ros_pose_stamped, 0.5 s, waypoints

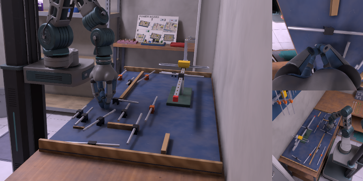R 352 -276 34, 4 -4 -100, 67 -74 6, 0, tips 0 11 152, 8 0 162, 0 18 164, -8 0 162. Base. Camera 696 -1388 445, -18 94 -29, 98 20 3
pose: {position: {x: 0.3516, y: -0.2764, z: 0.0337}, orientation: {x: 0.932, y: 0.361, z: 0.013, w: 0.025}}
gripper: {position: 0.0000}
thumb: {thumb_x: 0.0000, thumb_y: 0.0109, thumb_z: 0.1516}
index: {index_x: 0.0077, index_y: 0.0000, index_z: 0.1617}
middle: {middle_x: 0.0000, middle_y: 0.0178, middle_z: 0.1641}
ring: {ring_x: -0.0077, ring_y: 0.0000, ring_z: 0.1618}
base: {forward: 0.0000, left: 0.0000, turn_left: 0.000}

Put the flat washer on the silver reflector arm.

pose: {position: {x: 0.3488, y: -0.2744, z: 0.0246}, orientation: {x: 0.932, y: 0.361, z: 0.008, w: 0.018}}
thumb: {thumb_x: 0.0000, thumb_y: -0.0123, thumb_z: 0.1548}
index: {index_x: -0.0227, index_y: 0.0000, index_z: 0.0204}
middle: {middle_x: 0.0000, middle_y: -0.0146, middle_z: 0.0170}
ring: {ring_x: 0.0177, ring_y: 0.0000, ring_z: 0.0134}
base: {forward: 0.0000, left: 0.0000, turn_left: -0.001}
